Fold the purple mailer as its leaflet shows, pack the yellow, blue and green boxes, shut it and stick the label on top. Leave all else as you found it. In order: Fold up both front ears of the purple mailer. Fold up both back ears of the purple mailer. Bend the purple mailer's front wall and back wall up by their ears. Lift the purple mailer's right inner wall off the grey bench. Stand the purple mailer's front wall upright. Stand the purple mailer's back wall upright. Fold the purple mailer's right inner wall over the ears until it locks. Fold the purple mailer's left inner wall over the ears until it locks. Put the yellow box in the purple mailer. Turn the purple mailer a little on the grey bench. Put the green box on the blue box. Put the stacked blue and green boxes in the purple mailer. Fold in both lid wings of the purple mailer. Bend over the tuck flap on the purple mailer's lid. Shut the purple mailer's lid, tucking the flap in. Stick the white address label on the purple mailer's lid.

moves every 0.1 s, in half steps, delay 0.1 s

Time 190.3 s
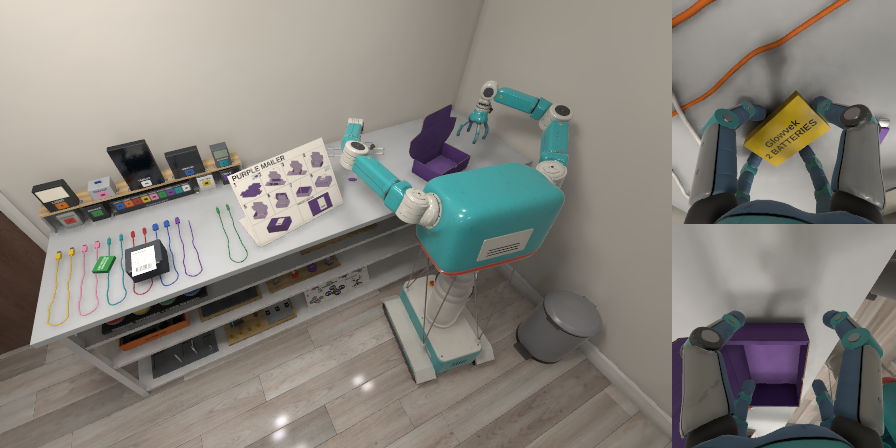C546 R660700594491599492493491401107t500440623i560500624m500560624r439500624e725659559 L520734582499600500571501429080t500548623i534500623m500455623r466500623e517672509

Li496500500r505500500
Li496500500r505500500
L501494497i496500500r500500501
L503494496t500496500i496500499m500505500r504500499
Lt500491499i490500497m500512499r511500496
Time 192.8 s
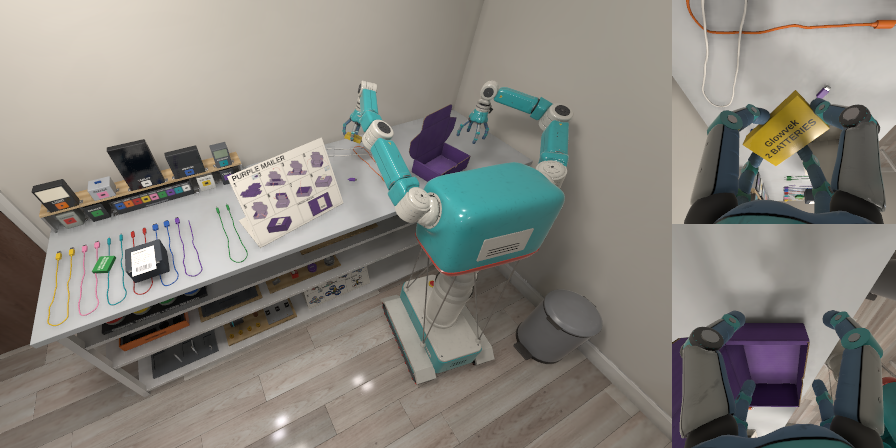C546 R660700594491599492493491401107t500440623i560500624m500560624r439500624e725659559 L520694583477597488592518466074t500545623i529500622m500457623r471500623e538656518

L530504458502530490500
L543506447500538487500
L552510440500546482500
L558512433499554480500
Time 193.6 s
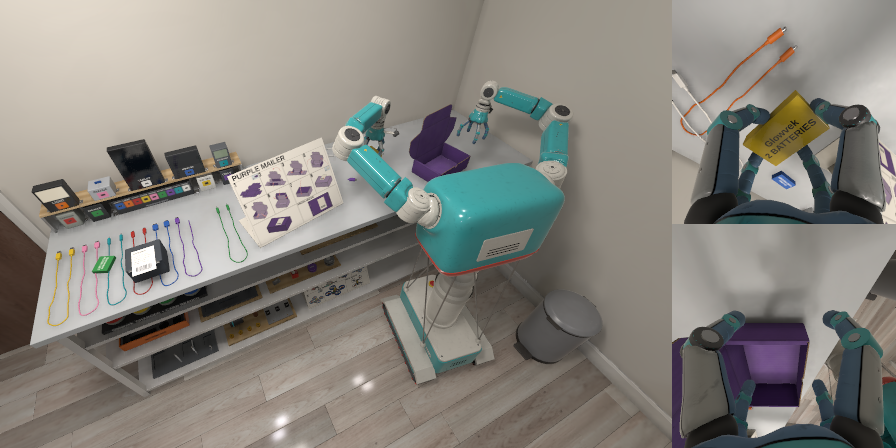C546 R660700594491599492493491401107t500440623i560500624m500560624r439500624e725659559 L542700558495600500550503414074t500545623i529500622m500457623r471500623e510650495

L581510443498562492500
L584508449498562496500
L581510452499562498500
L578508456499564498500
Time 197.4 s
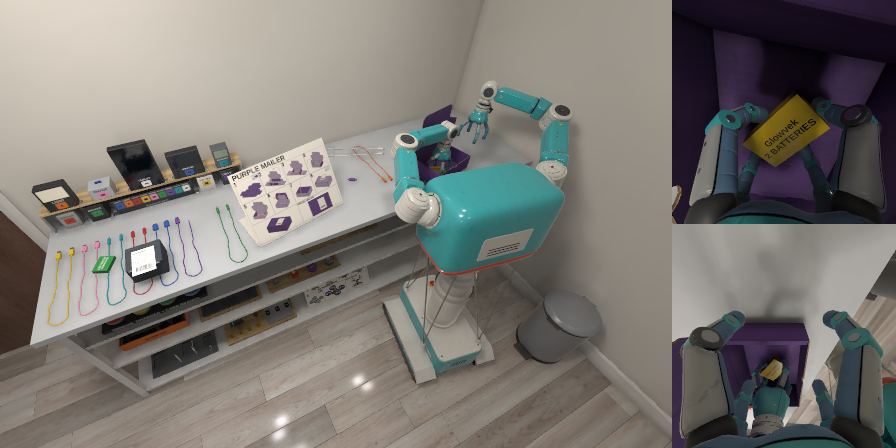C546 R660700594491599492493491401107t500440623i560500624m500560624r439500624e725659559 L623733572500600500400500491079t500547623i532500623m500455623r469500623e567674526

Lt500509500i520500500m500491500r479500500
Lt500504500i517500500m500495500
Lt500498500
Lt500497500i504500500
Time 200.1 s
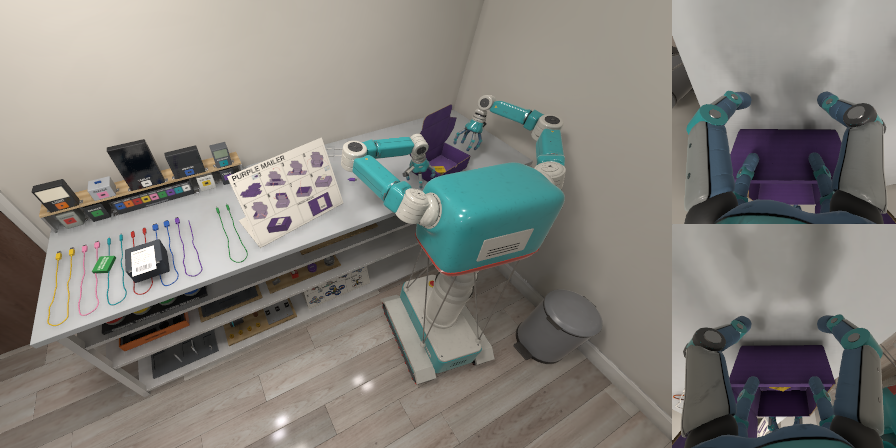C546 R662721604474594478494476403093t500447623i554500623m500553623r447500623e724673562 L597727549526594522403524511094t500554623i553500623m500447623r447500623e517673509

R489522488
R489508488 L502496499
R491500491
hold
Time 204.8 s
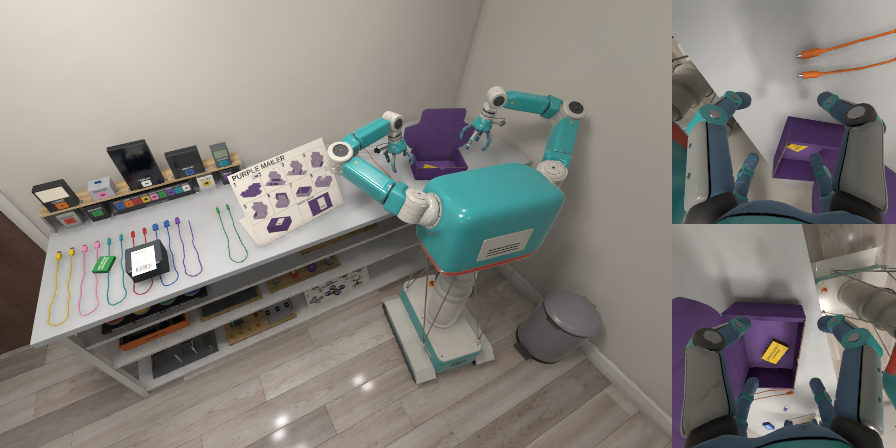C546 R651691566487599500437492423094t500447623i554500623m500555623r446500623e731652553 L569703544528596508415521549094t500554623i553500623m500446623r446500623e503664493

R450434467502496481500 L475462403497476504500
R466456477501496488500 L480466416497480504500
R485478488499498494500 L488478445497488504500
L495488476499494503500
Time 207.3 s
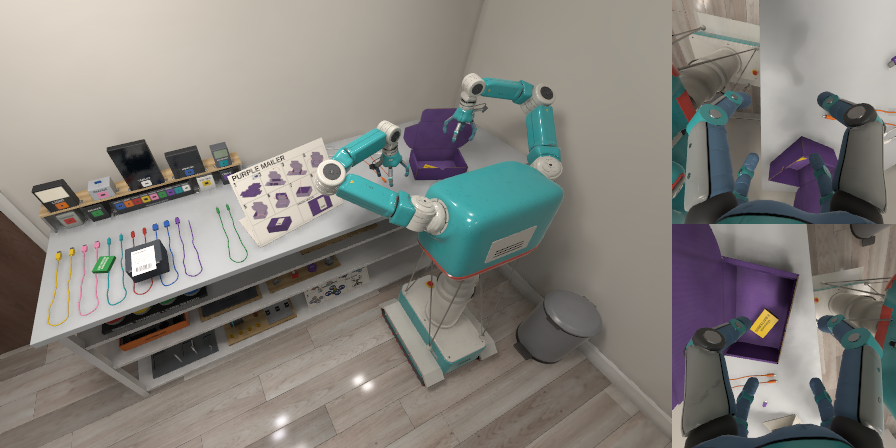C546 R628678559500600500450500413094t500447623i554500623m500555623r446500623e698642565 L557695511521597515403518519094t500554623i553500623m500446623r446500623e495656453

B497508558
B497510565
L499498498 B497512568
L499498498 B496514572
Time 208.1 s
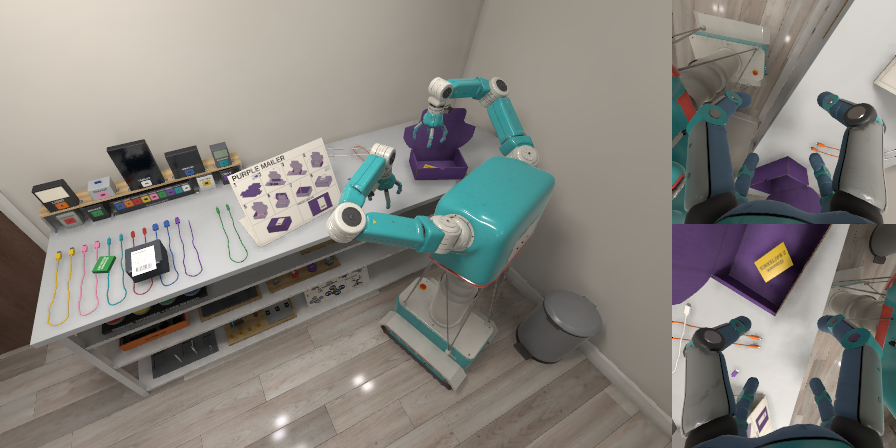C546 R594678549500600500486500401094t500447623i554500623m500555623r446500623e657642580 L545695478514597521403518482094t500554623i553500623m500446623r446500623e510656401

L502498499500498500500 B500526590
B501528589
B501531582
B501534578
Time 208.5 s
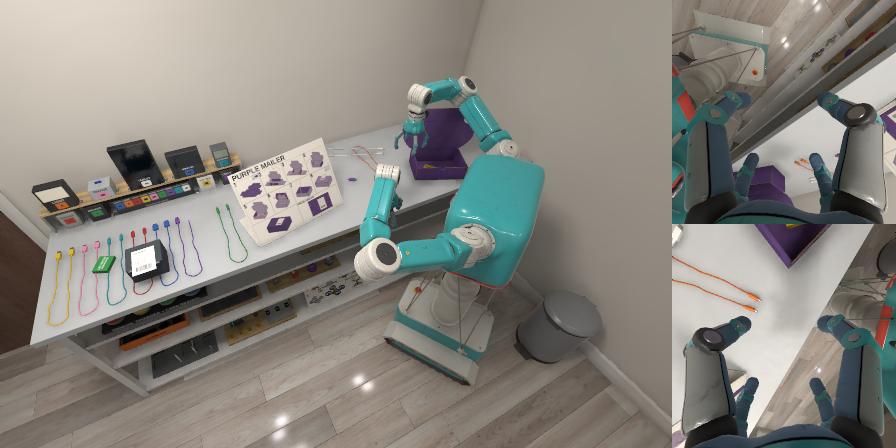C546 R572678534500600500512500401094t500447623i554500623m500555623r446500623e625642581 L544696453508597524412518456094t500554623i553500623m500446623r446500623e531656370

B500537574
L497498499 B500539571
B499542577
B499544573
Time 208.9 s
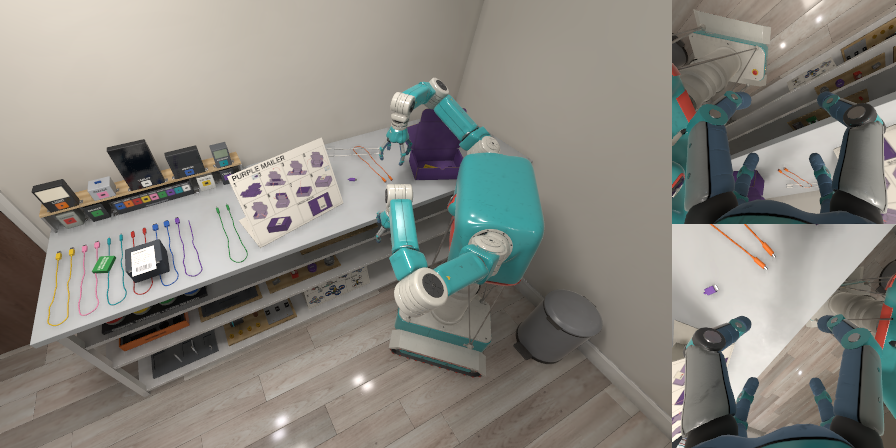C546 R555678518500600500536500407094t500447623i554500623m500555623r446500623e595642576 L548696432501597525425518436094t500554623i553500623m500446623r446500623e556656347

R499498498 B499547564
B499550565
B499553557
B499555547
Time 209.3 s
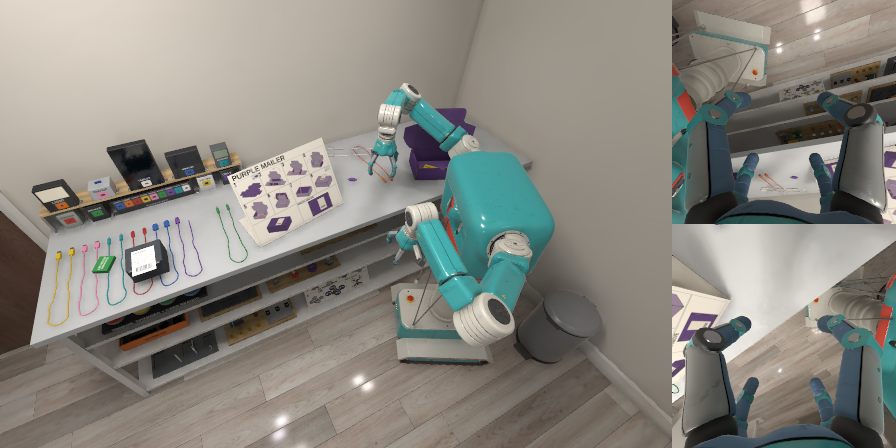C546 R542678496500600500559500419094t500447623i554500623m500555623r446500623e565642562 L557695411495597525444518419094t500554623i553500623m500446623r446500623e585656331

L502496504500502500500 B498558543
L500498500 B498560538
B497562535
L500498500 B497564531
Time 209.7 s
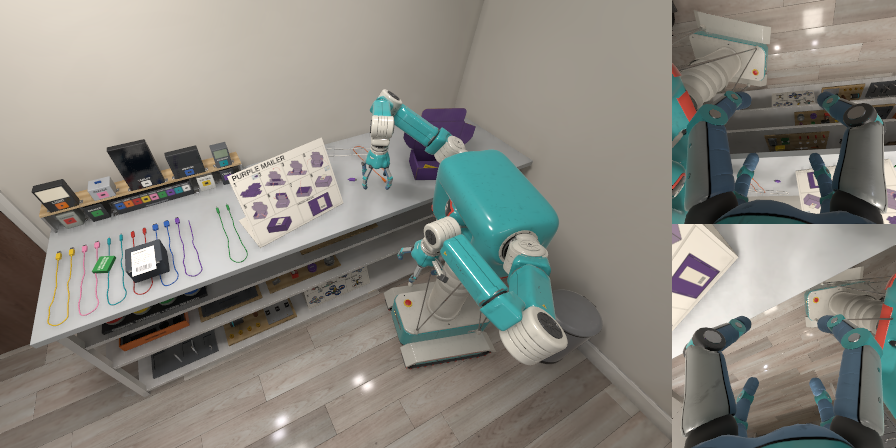C546 R535678478500600500573500431094t500447623i554500623m500555623r446500623e546641548 L565696398491597524459518410094t500554623i553500623m500446623r446500623e608656325

B497566525
B497568520
B497570511
B496571505
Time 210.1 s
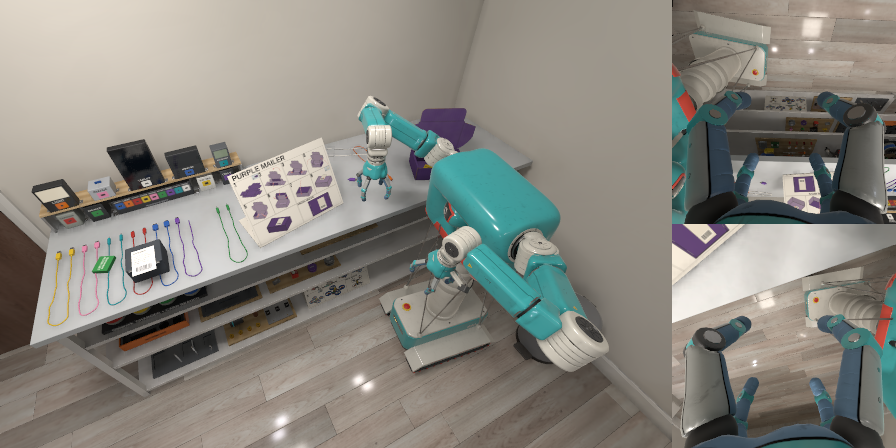C546 R532678465500600500582500442094t500447623i554500623m500555623r446500623e533641535 L573696389487597522472518406094t500554623i553500623m500446623r446500623e626656323

B495572502
L504496503 B494572508
B494571516
R502498499 B497571513
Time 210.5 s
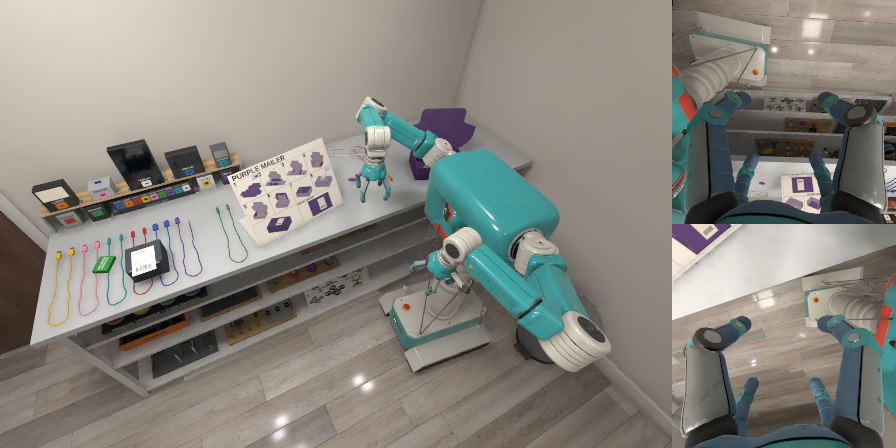C546 R532678464500600500582500443094t500447623i554500623m500555623r446500623e532641535 L573696389487597522473518406094t500554623i553500623m500446623r446500623e626656323

B502572498
B507573481
B512573479
B517573478
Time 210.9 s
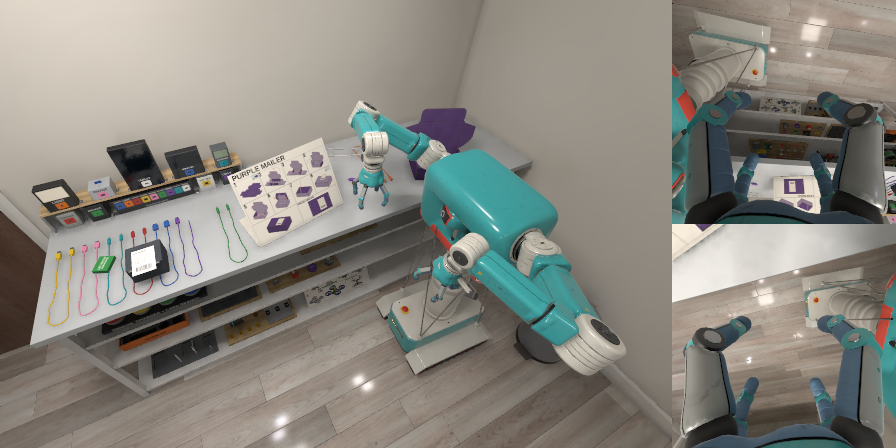C546 R528679457500600500585500448094t500447623i554500623m500555623r446500623e524642527 L574696384486597521479518404094t500554623i553500623m500446623r446500623e632656321

R500498500 B521572479
B526572479
B532571479
B536570480
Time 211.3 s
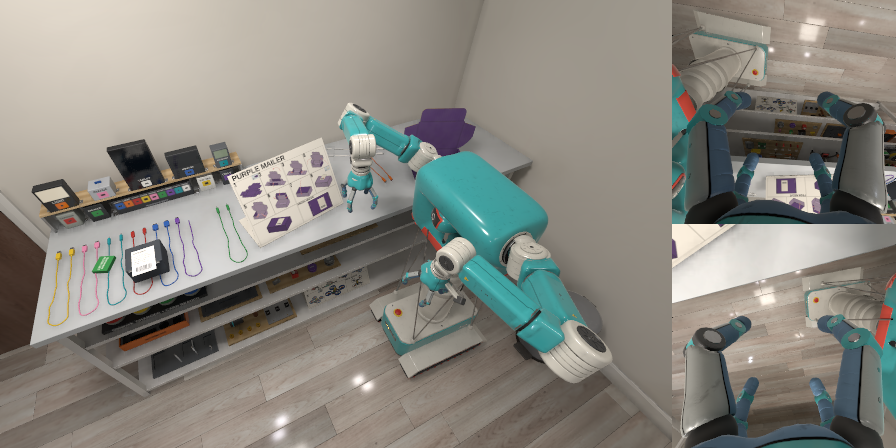C546 R518678452500600500586500448094t500447623i554500623m500555623r446500623e514642522 L564696379486597521479518404094t500554623i553500623m500446623r446500623e621656317

L498498501 B541570481
B546569481
B550568480
B554567480
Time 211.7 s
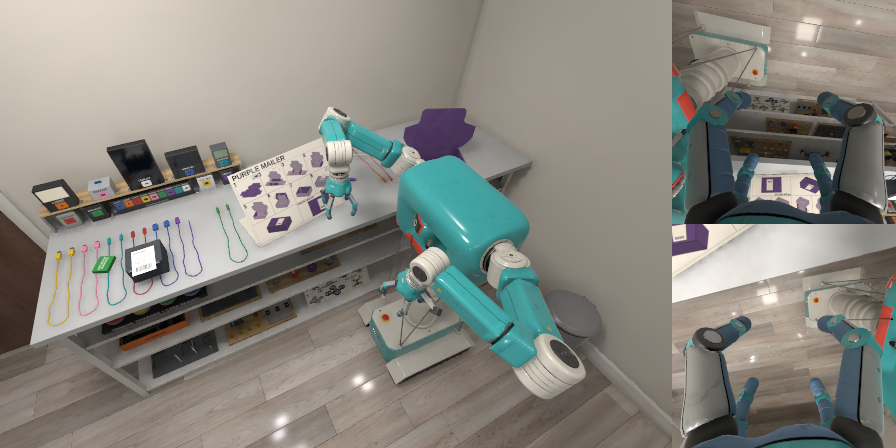C546 R500678443500600500586500449094t500447623i554500623m500555623r446500623e495641514 L546696371486597521480518404094t500554623i553500623m500446623r446500623e604656309

B556566481
B560565481
B563564481
B565563481
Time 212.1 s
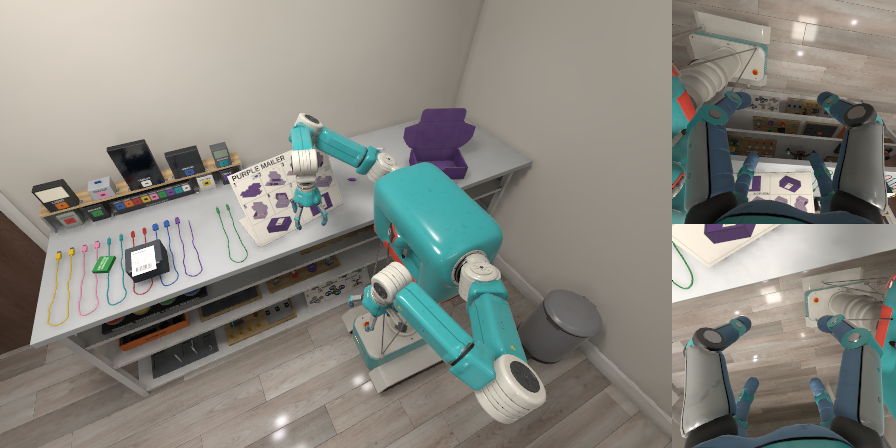C546 R476678432500600500586500450094t500447623i554500623m500555623r446500623e470642502 L522696360485597521481518404094t500554623i553500623m500446623r446500623e581656298

B566562482
B569561481
B569560481
B570559482
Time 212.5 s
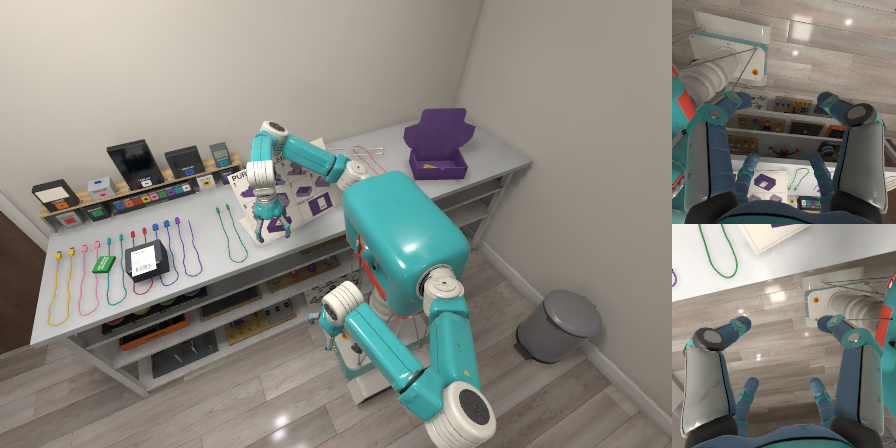C546 R447678417500600500587500451094t500447623i554500623m500555623r446500623e441641488 L495696346485597521482518403094t500554623i553500623m500446623r446500623e554656285

B571558482
B570557481
B571556481
B568555481
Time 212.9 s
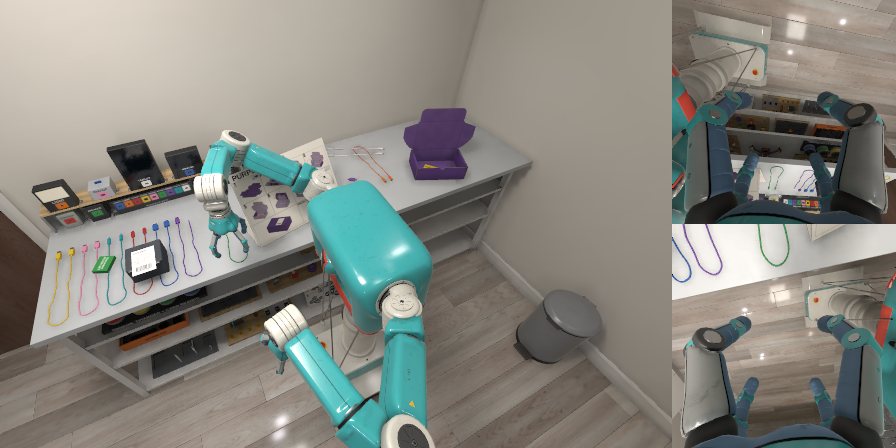C546 R418678402500600500587500452094t500447623i554500623m500555623r446500623e411641473 L467696332485597521483518403094t500554623i553500623m500446623r446500623e526656271

B568554481
B566553481
B565552481
B563551481
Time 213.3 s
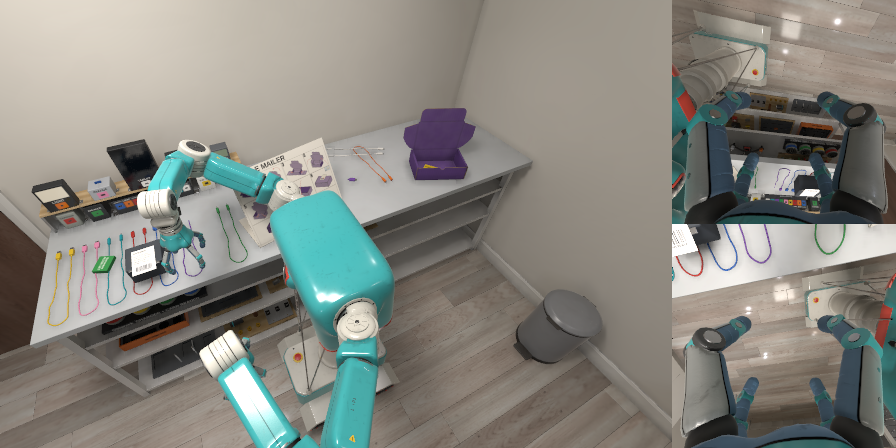C546 R391678388500600500588500452094t500447623i554500623m500555623r446500623e383641458 L440696318485597521484518403094t500554623i553500623m500446623r446500623e500656258

B560550480
B556549480
R504496503 L504496503 B553548480
B550548480
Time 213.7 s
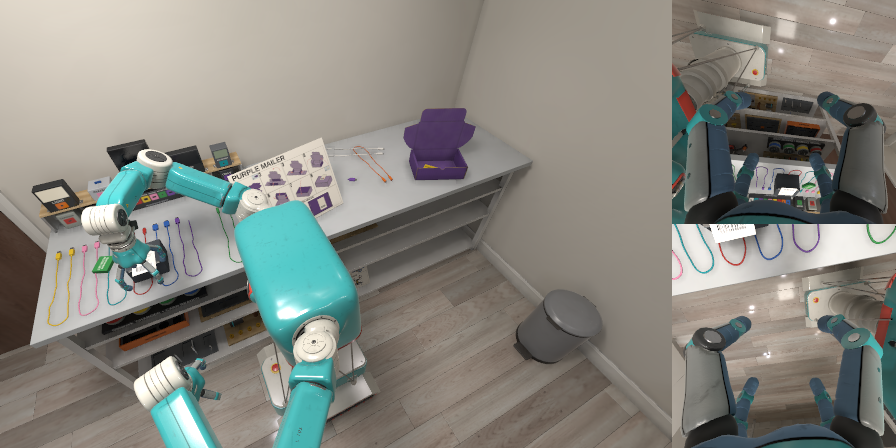C546 R366678375500600500588500453094t500447623i554500623m500555623r446500623e358641445 L416696305485597521485518403094t500554623i553500623m500446623r446500623e478656246

B545547480
B540547479
B537546479
B532546479
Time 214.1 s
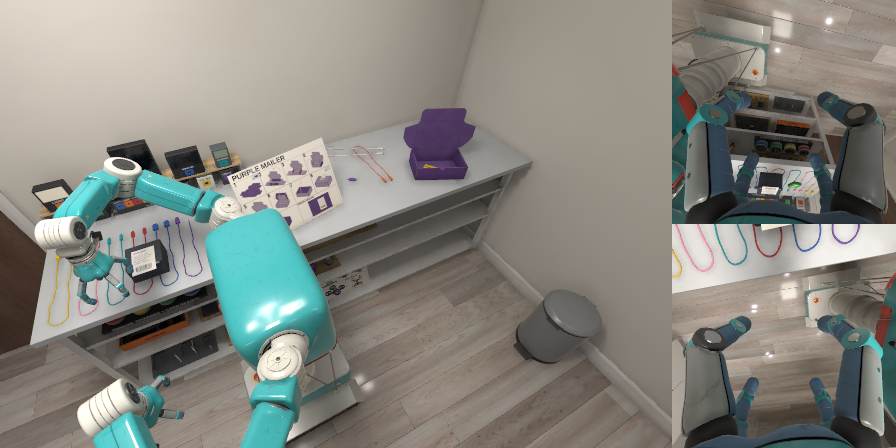C546 R348678365500600500589500454094t500447623i554500623m500555623r446500623e340641435 L399696296484597520485518403094t500554623i553500623m500446623r446500623e460656237

B527545479
R504496503 B522545478
B517545477
B511545477
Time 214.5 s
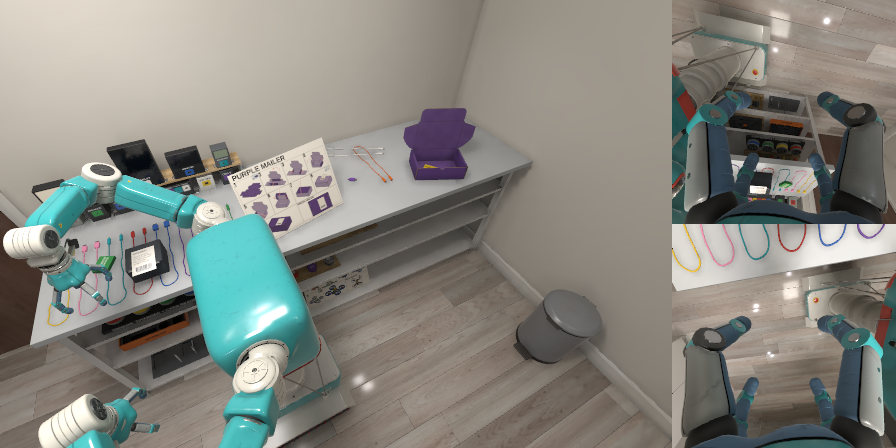C546 R338678359500600500589500454094t500447623i554500623m500555623r446500623e328641429 L388696290484597520486518403094t500554623i553500623m500446623r446500623e450656231

B505545477
hold
hold
hold
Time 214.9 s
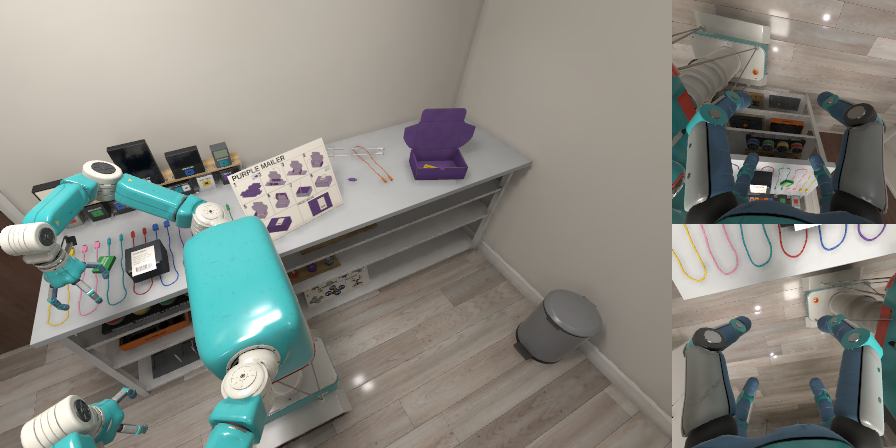C546 R335678363500600500587500450094t500447623i554500623m500555623r446500623e330641433 L382696291485597521481518404094t500554623i553500623m500446623r446500623e441656229

hold
hold
hold
hold
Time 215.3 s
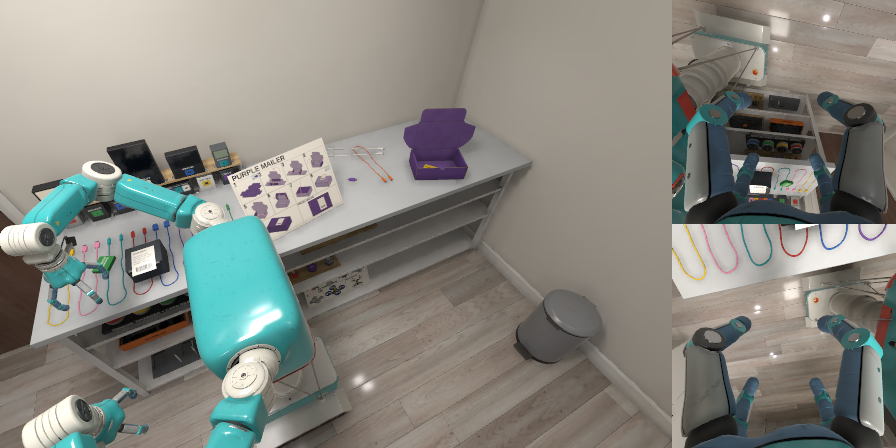C546 R335678361500600500587500451094t500447623i554500623m500555623r446500623e328642431 L383696290485597521483518403094t500554623i553500623m500446623r446500623e443656229

hold
R499498503500498500500t500499500i499500501m500498501r502500501 B500500500
R488502517500484500500t500501500i495500501m500494501r505500501
R473508531500468500500t500509500i485500500m500484500r516500500
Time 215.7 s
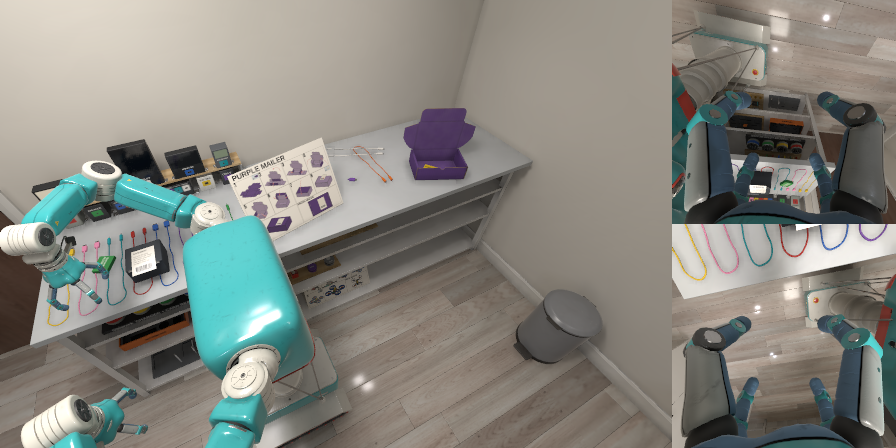C546 R334678361500600500587500451094t500447623i554500623m500554623r446500623e328642432 L383696290485597521482518403094t500554623i553500623m500446623r446500623e442656229

R456514549500452500500t500503500i496500500m500495500r505500500 L505496502
R443518560500438500500t500511500i486500499m500486499r514500499
R435520567500432500500t500496500i507500500m500507500r492500500 L502498499
R438518567501432502500
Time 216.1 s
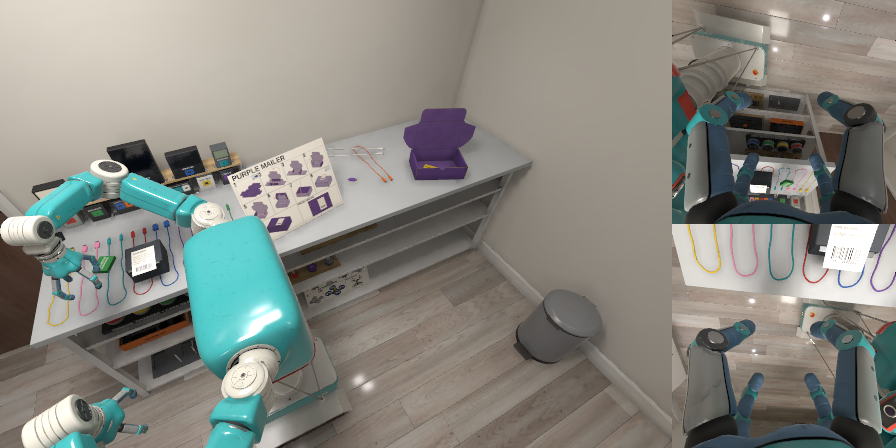C546 R325682371500600500599500485079t500452624i545500624m500544623r456500623e327648441 L383695290485597521482518403094t500554623i553500623m500446623r446500623e443656229

R439518569501432502500
R435520571502430499500 L501498502
R434522569502430499500 L498498501
R437522570501430502500
